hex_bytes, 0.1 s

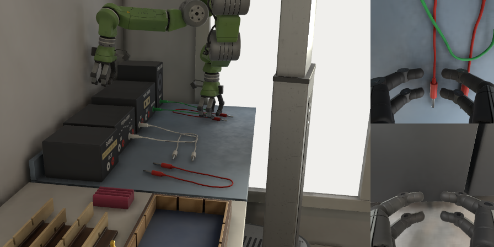R -304 387 1626, -15 99 2, -17 0 -99, 25, tips 19 -21 131, 18 21 131, -18 21 130, -18 -21 130. L 106 535 1710, 0 100 -1, 50 0 86, 27, tips 19 22 131, 18 -21 130, -18 -21 130, -18 21 130. Base. Camera 546, 0 31 95, 100 -1 0

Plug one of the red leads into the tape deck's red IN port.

800804800800800800CC48008008008008008008008008008008008007FE806847800800800C99800800800800800800800800800800800800800800800
